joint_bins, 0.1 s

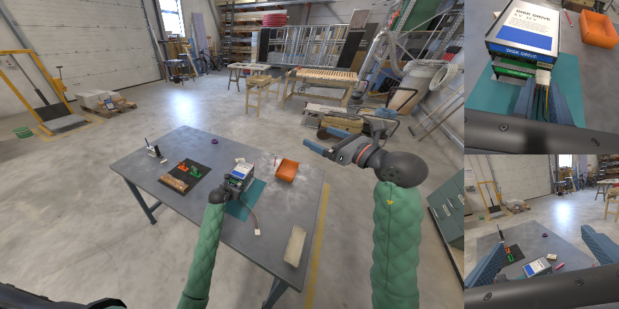R joints 18 22 3 141 -125 68 -9, 640 -193 504, 75 65 -7, 66 -75 10, 110. L joints -3 -7 -6 118 11 -59 161, 721 91 94, 81 -30 -50, -35 -94 0, 20. Torso joints 853. Camera 145 13 776, 78 15 -61, 18 -98 0

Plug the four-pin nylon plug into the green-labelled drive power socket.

128 128 128 128 128 128 128 255 126 128 128 126 128 131 126 0 128
